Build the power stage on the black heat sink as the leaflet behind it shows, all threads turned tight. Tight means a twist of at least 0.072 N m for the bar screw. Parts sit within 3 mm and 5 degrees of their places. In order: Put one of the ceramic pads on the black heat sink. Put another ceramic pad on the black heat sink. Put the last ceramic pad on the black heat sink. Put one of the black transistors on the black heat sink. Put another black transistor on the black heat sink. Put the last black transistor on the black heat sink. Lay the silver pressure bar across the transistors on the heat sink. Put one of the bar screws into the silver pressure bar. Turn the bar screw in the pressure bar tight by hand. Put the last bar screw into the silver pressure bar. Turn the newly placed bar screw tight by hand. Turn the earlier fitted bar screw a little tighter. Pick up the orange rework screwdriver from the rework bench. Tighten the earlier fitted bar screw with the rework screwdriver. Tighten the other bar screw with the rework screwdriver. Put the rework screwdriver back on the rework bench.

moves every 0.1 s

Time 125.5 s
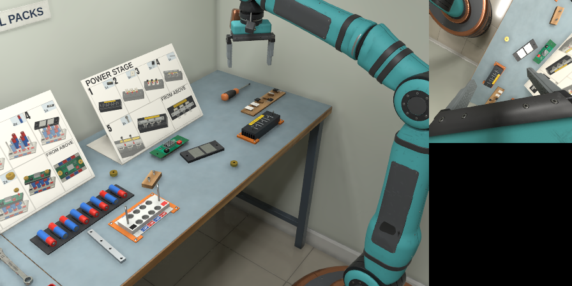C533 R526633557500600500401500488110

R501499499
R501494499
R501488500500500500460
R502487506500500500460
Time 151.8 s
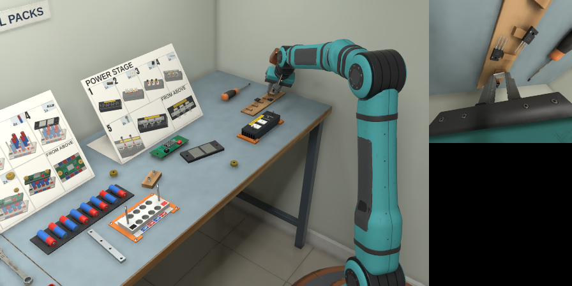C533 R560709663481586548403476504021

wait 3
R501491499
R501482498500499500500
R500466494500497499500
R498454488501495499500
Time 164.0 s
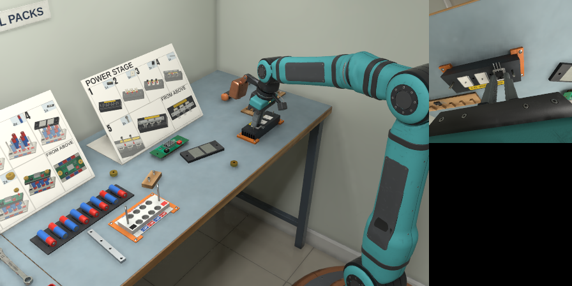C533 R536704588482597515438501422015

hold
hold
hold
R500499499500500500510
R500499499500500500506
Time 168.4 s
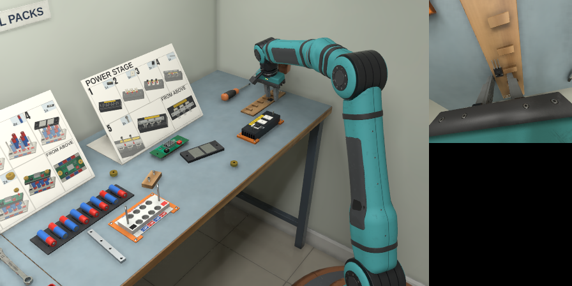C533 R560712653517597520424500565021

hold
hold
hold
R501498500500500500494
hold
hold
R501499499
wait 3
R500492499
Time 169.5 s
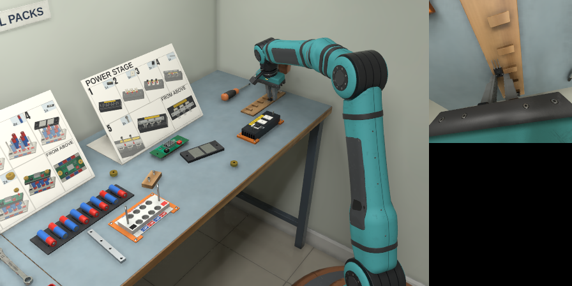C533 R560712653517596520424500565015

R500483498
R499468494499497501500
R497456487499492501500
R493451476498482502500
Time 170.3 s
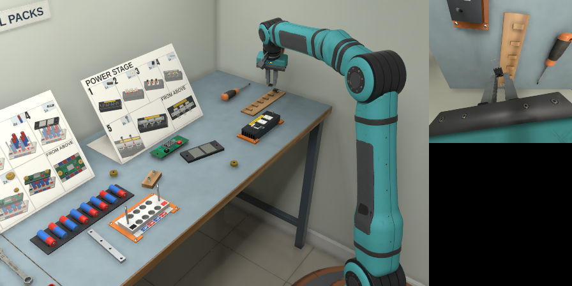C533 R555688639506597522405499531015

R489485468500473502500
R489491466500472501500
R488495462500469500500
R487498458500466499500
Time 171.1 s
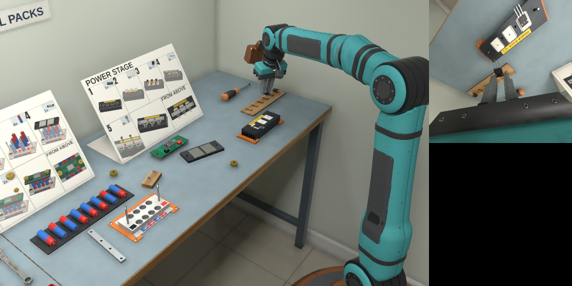C533 R546685611489597520412500453015

R487517457501469501500
R489527465502473502500
R493534475502478502500
R497533486501486501500
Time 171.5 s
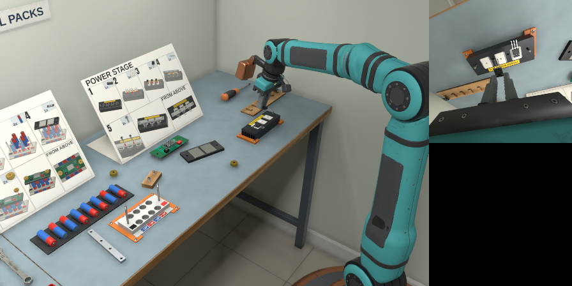C533 R541694598481597517434500425015

R499526493
R500514497
hold
hold
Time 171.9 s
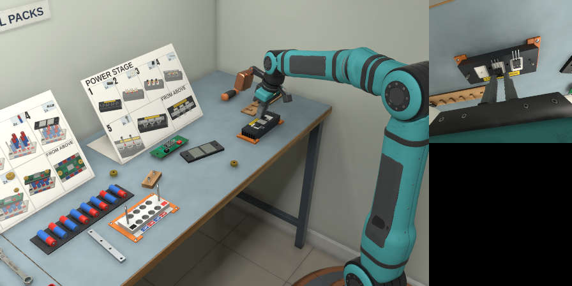C533 R541701597480597516438500422015

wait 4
R501500499
R501502499500501500500
R501504499
R501505499500502500500
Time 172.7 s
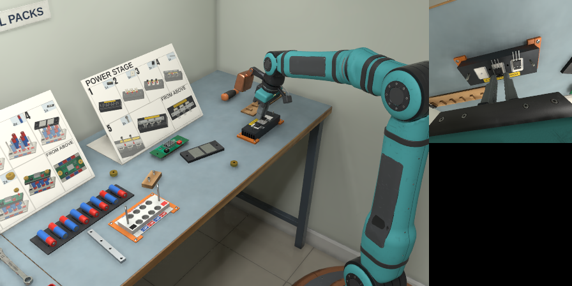C533 R541702597480597516437500422015

R501504499
R501503499
R500503500
R500503500
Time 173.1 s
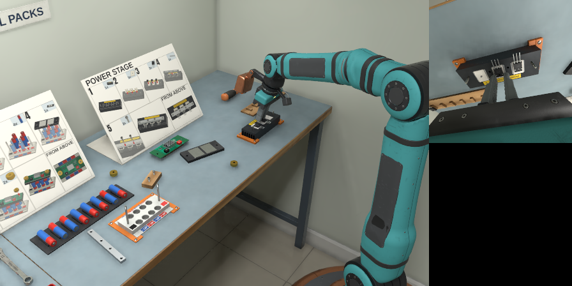C533 R541704597480597516436500423015

R500503499
R501501499
hold
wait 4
R501500499
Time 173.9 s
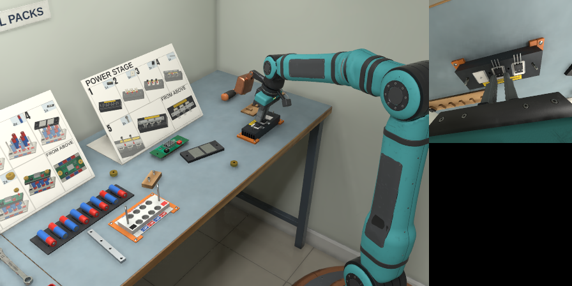C533 R541705597480597517436500423015

hold
hold
R500500499500500500510
R500500499500500500506
hold
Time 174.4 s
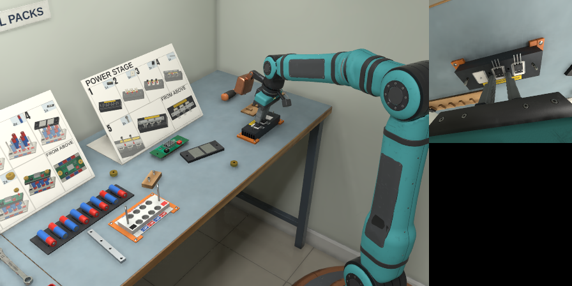C533 R541705597480597516436500423022

hold
R501495499
R501488500
R502476503501500500500
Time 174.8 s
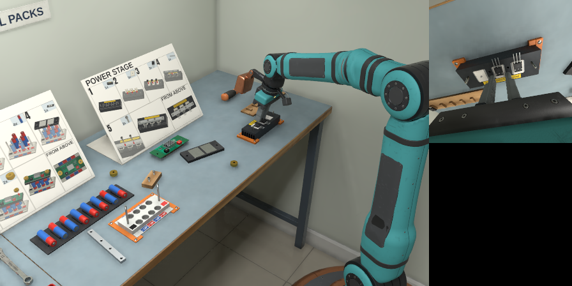C533 R541703597480597516436500423021

R503462508
R507456519502500500507
R512457534503500500500
R516467548505500499500
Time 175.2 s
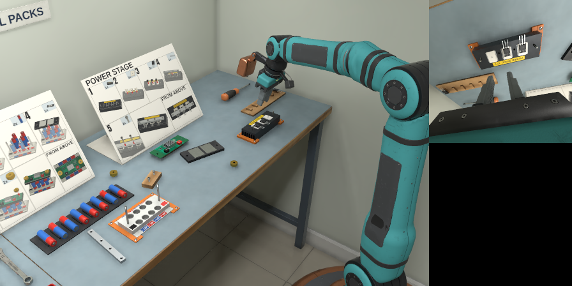C533 R544688605480596519436502423028

R519477559507501497500
R521486565508501496500
R522492567508501495500
R522497568
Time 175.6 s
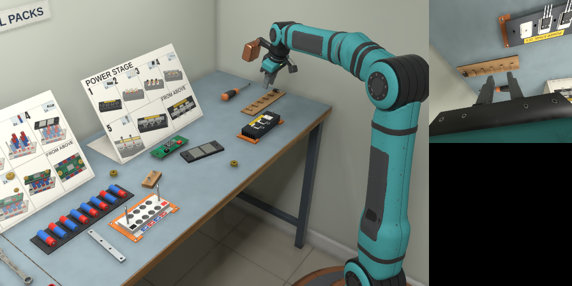C533 R551684629485595527436512424028

R521499567503500499500
R522503566500499502500
R521507564498499504500
R520514561496498506500
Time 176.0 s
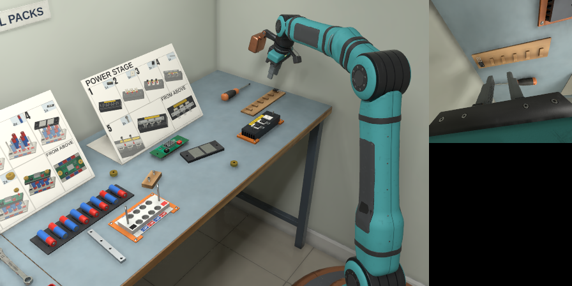C533 R558685653482595526436509423028

R518523557496498507500
R516533546497498507500
R511541532498499506500
R506540518
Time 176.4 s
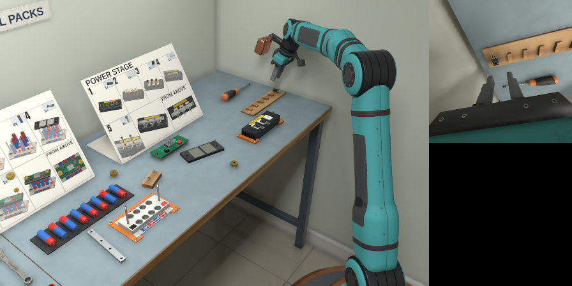C533 R563698669474594521438500422028

R503533509
R501521503
R501510500
hold
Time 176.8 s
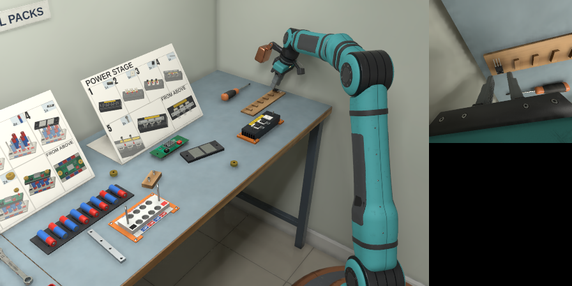C533 R563706671473594521438500422028

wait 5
R499498499
hold
hold
hold
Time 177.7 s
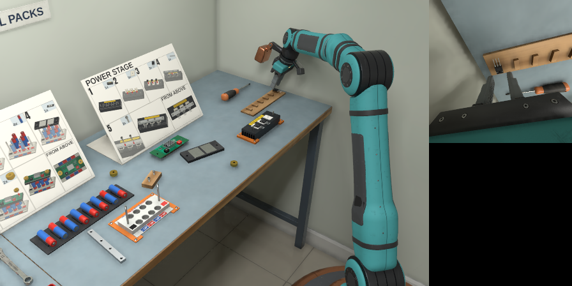C533 R563706670474594522438500422028

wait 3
R501503499
R501507499
R501509499
R500507499
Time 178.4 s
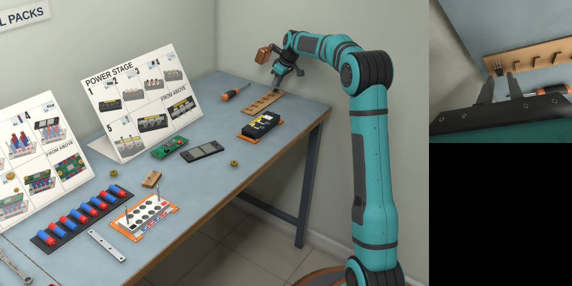C533 R563708671474594522438500422028

hold
hold
hold
R501499499499500501482
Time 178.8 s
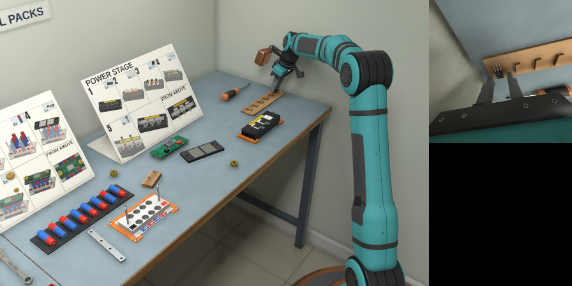C533 R563709670473594522438500422028

hold
hold
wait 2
R500499499501500500495
R500499499501500500504
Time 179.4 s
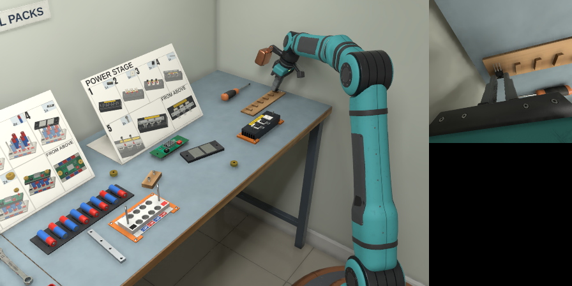C533 R563709670473594521438499422015

hold
hold
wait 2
R500491499
R500481498
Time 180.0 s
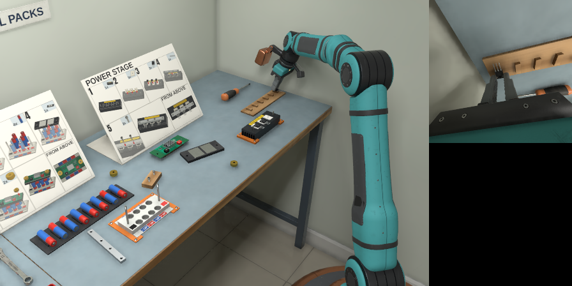C533 R563708670473594521438500422015

R499464492500500499500
R497452484
R493448469502500497500
R490453455503501496500
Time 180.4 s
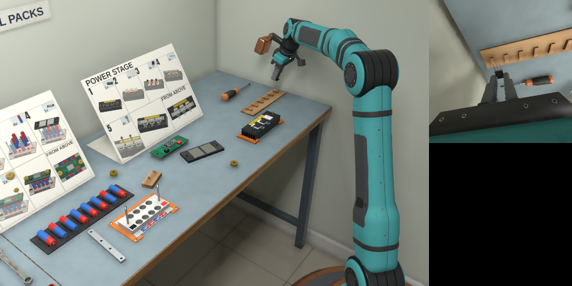C533 R562692663475594522438502422015

R488462442504501494500
R486471435504502494500
R485482431
R484491429
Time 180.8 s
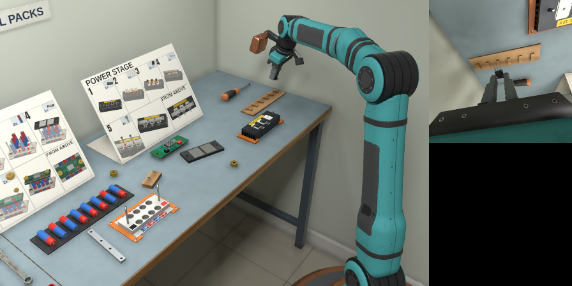C533 R557683640481594527436510423015

R484500428498499502500
R485507428496499505500
R486512431496499506500
R487517438496499506500
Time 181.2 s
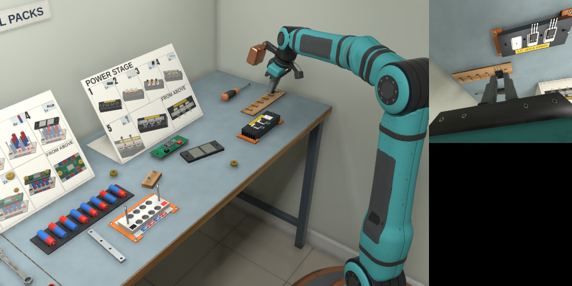C533 R551686615477594524437504423015

R490526453497499505500
R493535468
R497535483
R499528492
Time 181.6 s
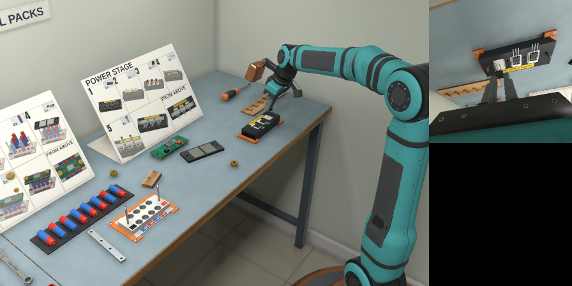C533 R549698604473594522437500422015

R500516497
hold
hold
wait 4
R501500499
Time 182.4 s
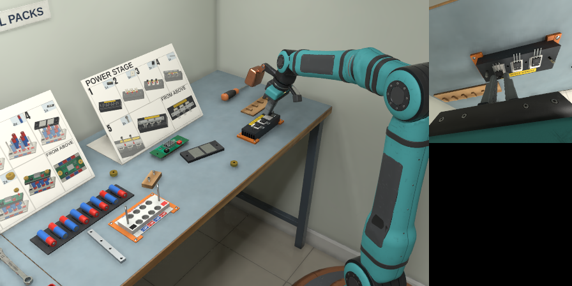C533 R549701604473594522437500422015

R501502499
R501503499
R500504499
R500504499
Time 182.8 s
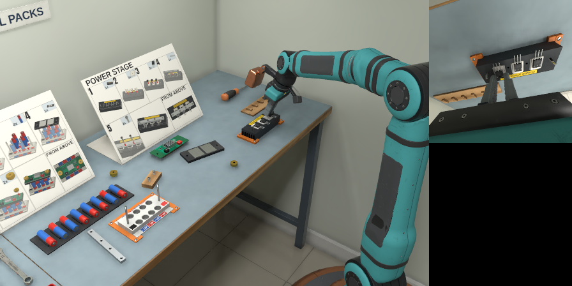C533 R549702604473594522437500422015

R500504499
R501503499
R501503499
hold
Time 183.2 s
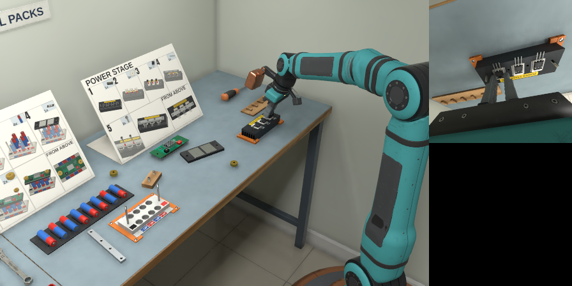C533 R549704604473594522437500422015

R500501499
hold
hold
hold
R501499499500500500510
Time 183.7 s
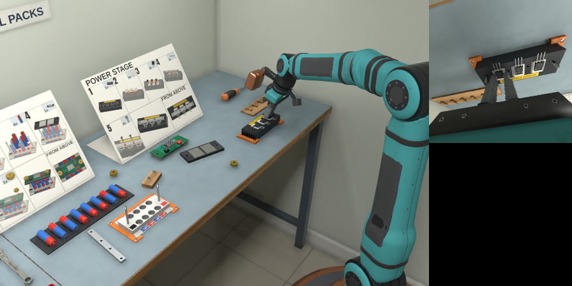C533 R549704604473594522437500422015

R501499499500500500506
hold
hold
R500494499
R500487499
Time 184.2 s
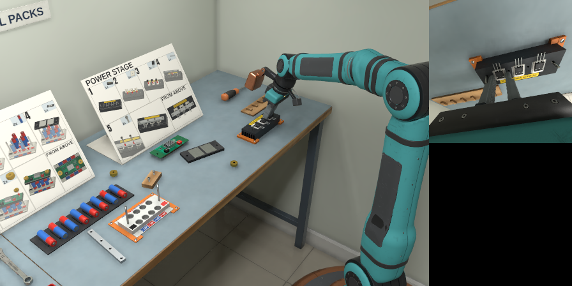C533 R549704603473594522437500422021

R496475495
R491463487500500499500
R482457476501500498515
R473458464502501497500
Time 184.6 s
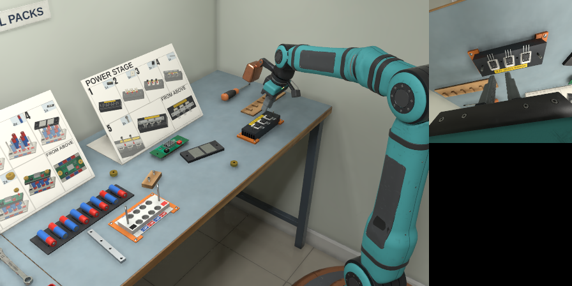C533 R546693600474594522437501422029

R464466455502501497500
R459475449502502496500
R457483447
R457490445500501498500
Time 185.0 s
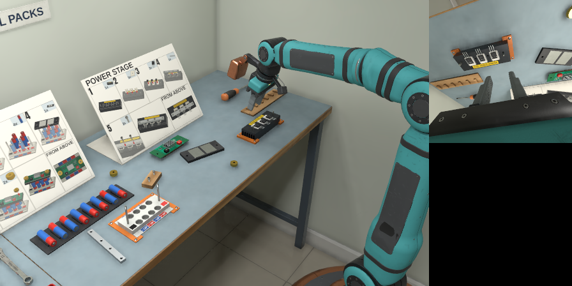C533 R531683582479595525436506424036

R456495443498500500500
R456499443497500502500
R455502443496500504500
R455503442496500504500
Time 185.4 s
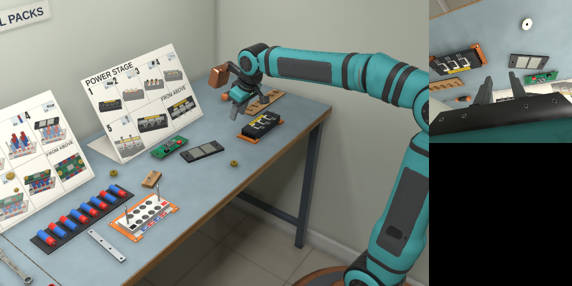C533 R516682562479595523435504424036

R455503442496500504500
R455503442495500504500
R455503443495500504500
R454502443495500504500
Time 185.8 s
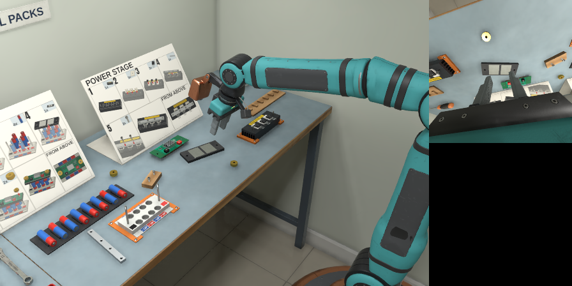C533 R499684541475595519435498424036

R454501442495500503500
R454499442495500503500
R455498442495500503500
R455497443495500503500
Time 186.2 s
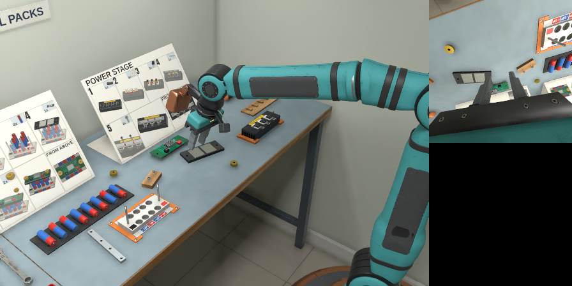C533 R483684521472595514435492424036

R455496443495500503500
R455495443495499503500
R455495442495499503500
R454495442495500502500
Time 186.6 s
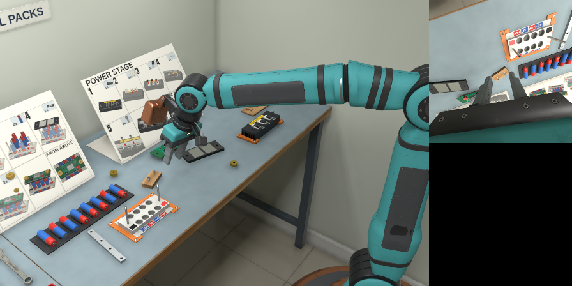C533 R466682500469595509436486425036

R454496442496500502500
R454497443496500502500
R455497443
R456499444500501501500
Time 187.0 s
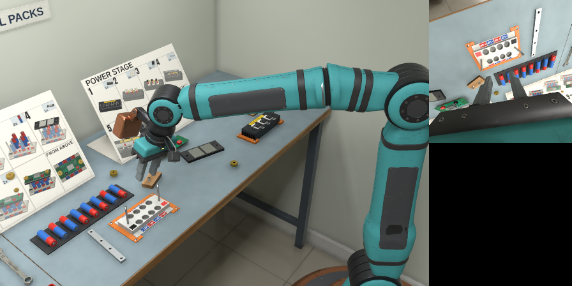C533 R450681479468595505435482426036

R456503445505502500500
R457508446509502499500
R461516450511502498500
R466526456512502498500
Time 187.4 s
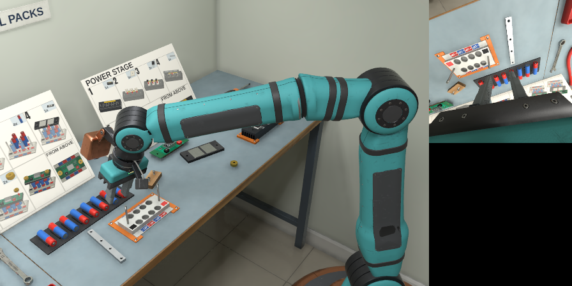C533 R434684460470594515433490426036

R475537467511502499500
R484545478508502499500
R492544488505501500500
R497536495
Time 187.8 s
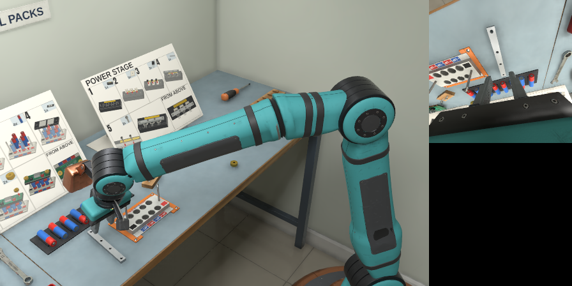C533 R427699451472592526431500427036

R500523498
R501510499
R501503499
hold
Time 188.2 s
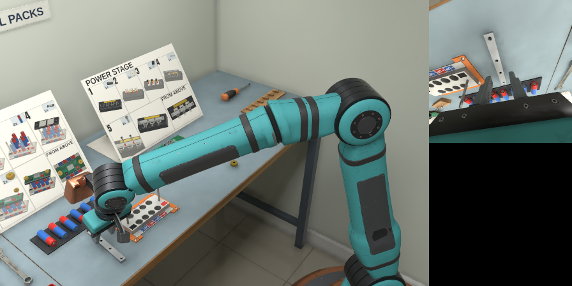C533 R427705450471592527432500427036

hold
hold
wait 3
R501505499
R501511499
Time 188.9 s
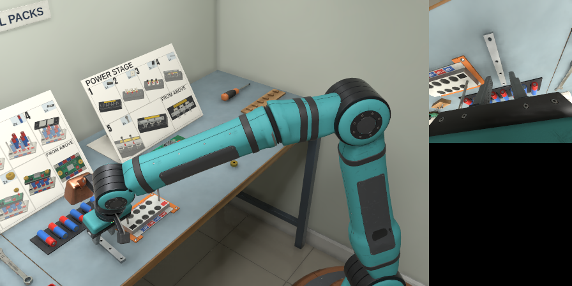C533 R427707450471592526432500427036

R501516500
R501515500500501500500
R501512500
R501508499
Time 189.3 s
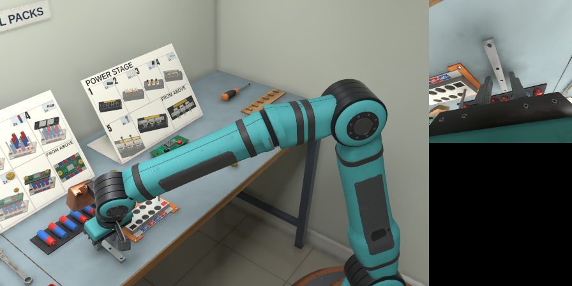C533 R427712450472592527431500428036

hold
R501500499
hold
R501499500500500500472
hold
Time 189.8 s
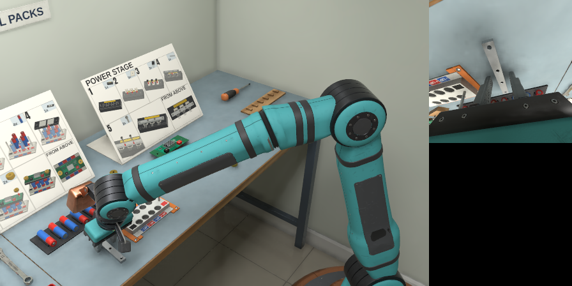C533 R427713450472592527431500428036

hold
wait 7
R502499499
hold
hold
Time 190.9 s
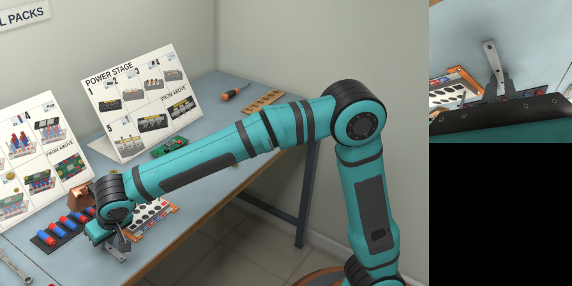C533 R427713451472592527431500428015

hold
R501491499
R502481500
R503463502
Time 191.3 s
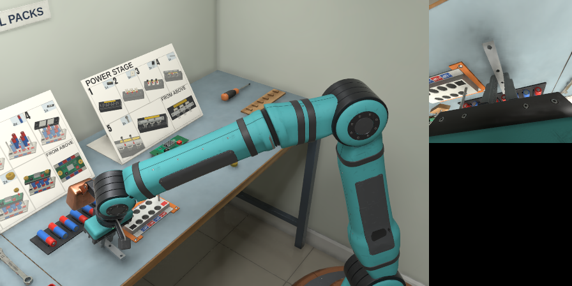C533 R427709451472592527431500428015

R507450506498502500500
R513442514495504501500
R521441523490506502500
R529451534486508503500
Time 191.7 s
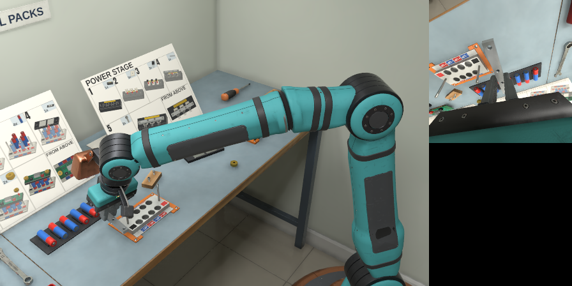C533 R432690456472594520427493432015

R536462542484509503500
R541475548484510504500
R544483551486511505500
R545489553490513504500
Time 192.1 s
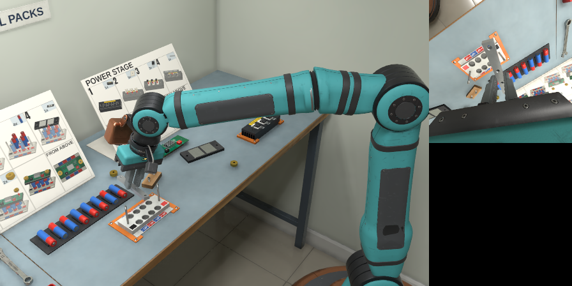C533 R446681474468595505420477445015

R546493554494515502500
R547496555496516501500
R548498556498517500500
R548499556499518500500
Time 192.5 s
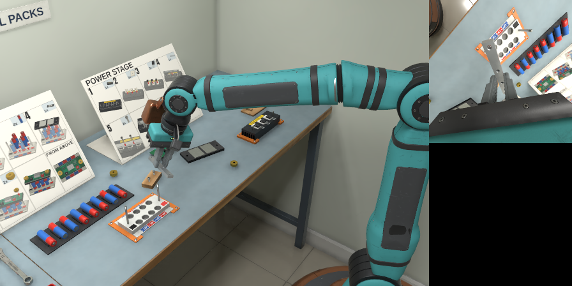C533 R463680495468595506411472463015

R547500556499519499500
R547502556499519499500
R548503556499519499500
R548505556499519499500
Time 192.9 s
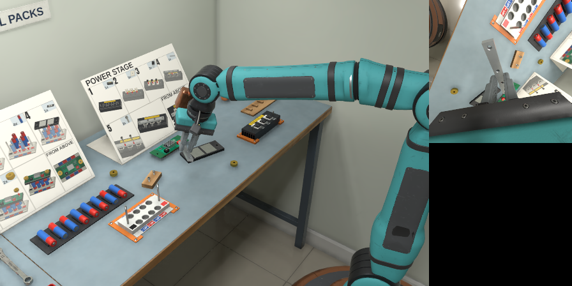C533 R480681515470595511405472486015

R548504556499520500500
R548505556500520500500
R548505556500520500500
R548505556500519500500
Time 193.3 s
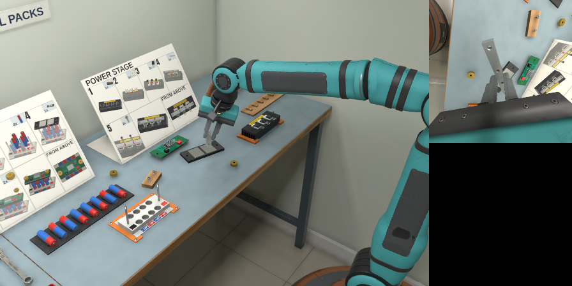C533 R497683536473595516405471510015

R547504557500519500500
R548502557500518499500
R548501557500518499500
R548499558501518496500
